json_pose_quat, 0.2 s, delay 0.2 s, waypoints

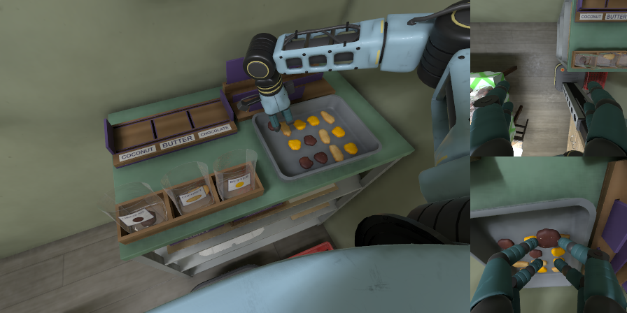R 475 -292 942, -4 -35 -94, 99 -13 0, 28, tips 18 -23 131, 19 22 131, -19 16 130, -19 -17 130. L 330 319 1221, 0 0 -100, 0 -100 0, 112, tips 19 66 131, 19 -66 131, -19 -66 131, -19 66 131. Base. Head -20 57. Camera 119 -23 1414, 50 -18 -84, -34 -94 0
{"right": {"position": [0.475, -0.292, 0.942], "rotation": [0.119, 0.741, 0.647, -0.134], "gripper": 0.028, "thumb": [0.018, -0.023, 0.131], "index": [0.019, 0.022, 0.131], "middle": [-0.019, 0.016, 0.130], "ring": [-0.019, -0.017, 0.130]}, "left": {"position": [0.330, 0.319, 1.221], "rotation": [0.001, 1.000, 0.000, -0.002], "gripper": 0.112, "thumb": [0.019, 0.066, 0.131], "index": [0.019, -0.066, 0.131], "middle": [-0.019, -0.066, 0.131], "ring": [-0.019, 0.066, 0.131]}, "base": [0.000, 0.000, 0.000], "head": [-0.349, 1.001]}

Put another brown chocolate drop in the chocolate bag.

{"right": {"position": [0.470, -0.271, 1.003], "rotation": [0.115, 0.712, 0.681, -0.129], "gripper": 0.013, "thumb": [0.018, -0.019, 0.130], "index": [0.019, 0.017, 0.131], "middle": [-0.019, 0.017, 0.131], "ring": [-0.019, -0.017, 0.131]}, "left": {"position": [0.329, 0.320, 1.220], "rotation": [0.001, 1.000, 0.000, -0.001]}, "head": [-0.342, 0.996]}
